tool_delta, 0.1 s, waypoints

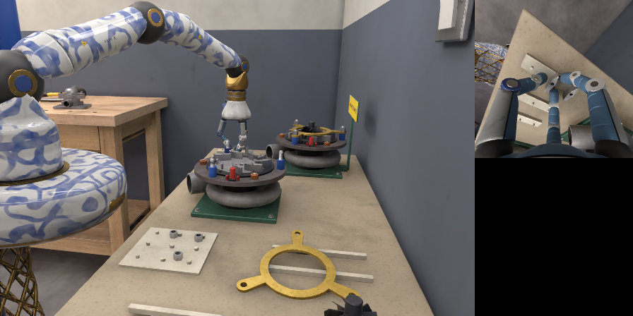R -3 292 1129, -1 100 0, 100 1 -10, 25, tips 0 -21 147, 18 10 146, -18 11 147. Base. Camera 317, 0 28 96, 100 -1 0

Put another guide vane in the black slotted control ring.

R500500500500501499489t500506500i496498500m504497500 B500500500
